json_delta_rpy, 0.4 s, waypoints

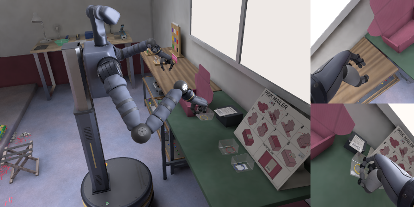R 521 -291 899, 5 -1 -100, 100 -4 5, 0, tips 18 38 106, 23 50 108, 6 45 63, -10 43 56, -22 42 51. L 496 290 972, 0 0 -100, -99 16 0, 29, tips 15 -24 124, 23 -69 125, 7 -69 125, -10 -40 66, -22 -39 59. Base. Camera 55 -1359 1601, 18 86 -47, 97 -23 -6

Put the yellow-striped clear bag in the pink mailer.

{"right": {"position": {"x": 30.0, "y": 144.6, "z": -1.8}, "rotation": {"roll": 0.2, "pitch": 0.5, "yaw": -1.3}, "thumb": {"thumb_x": 0.5, "thumb_y": 5.8, "thumb_z": -2.6}, "index": {"index_x": -1.8, "index_y": -5.3, "index_z": -3.5}, "middle": {"middle_x": 0.0, "middle_y": -0.5, "middle_z": 0.3}, "ring": {"ring_x": -0.2, "ring_y": -0.3, "ring_z": 0.1}, "little": {"little_x": 0.5, "little_y": -0.1, "little_z": 0.2}}, "left": {"position": {"x": 0.1, "y": 0.0, "z": -0.1}, "rotation": {"roll": -0.1, "pitch": 0.0, "yaw": 0.0}, "thumb": {"thumb_x": 0.0, "thumb_y": -0.1, "thumb_z": 0.0}, "index": {"index_x": 0.0, "index_y": 0.3, "index_z": 0.0}, "middle": {"middle_x": -0.5, "middle_y": 0.1, "middle_z": 0.1}, "ring": {"ring_x": 0.0, "ring_y": 0.1, "ring_z": -0.1}, "little": {"little_x": 0.3, "little_y": 0.1, "little_z": 0.0}}}
